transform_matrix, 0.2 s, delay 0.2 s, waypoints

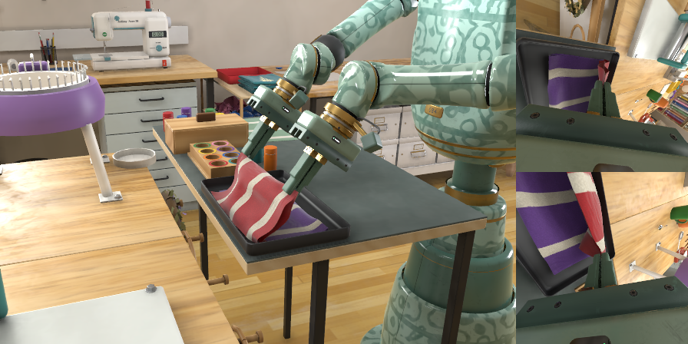R 596 10 96, 61 1 -79, 79 0 61, 2. L 591 205 90, 60 1 -80, 80 -1 60, 2. Base. Camera 935 944 427, -33 -87 -35, -93 35 1
right matrix: -0.009 0.790 0.613 0.596 1.000 0.005 0.009 0.010 0.004 0.613 -0.790 0.096; gripper: 0.002
left matrix: 0.001 0.796 0.605 0.591 1.000 -0.005 0.005 0.205 0.007 0.605 -0.796 0.090; gripper: 0.002
base: 0.000 0.000 0.000

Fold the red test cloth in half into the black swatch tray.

right matrix: -0.007 0.819 0.574 0.560 1.000 0.006 0.005 0.009 0.000 0.574 -0.819 0.071; gripper: 0.000
left matrix: -0.001 0.807 0.590 0.564 1.000 -0.004 0.007 0.206 0.008 0.590 -0.807 0.067; gripper: 0.000
